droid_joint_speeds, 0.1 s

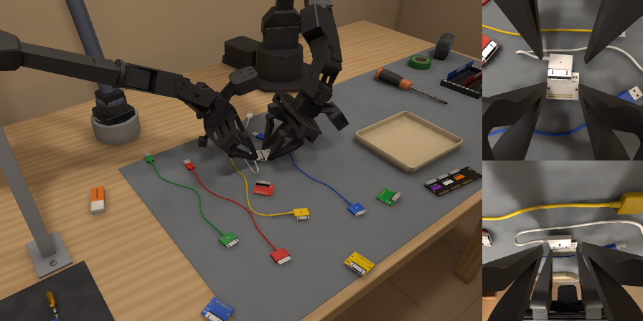R joints 73 43 72 -20 26 26, 280 141 27, 33 56 -76, -87 48 -2, 43. L joints 35 16 119 42 49 67, 299 177 13, -24 -45 -86, -88 47 0, 34. Camera 740 -326 498, -58 55 -61, 69 72 -1

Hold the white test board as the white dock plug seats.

[0.00, -0.25, 0.25, -0.04, 0.00, 0.06, 0.35, 0.00, 0.00, 0.00, -0.01, 0.00, 0.00, 0.64]
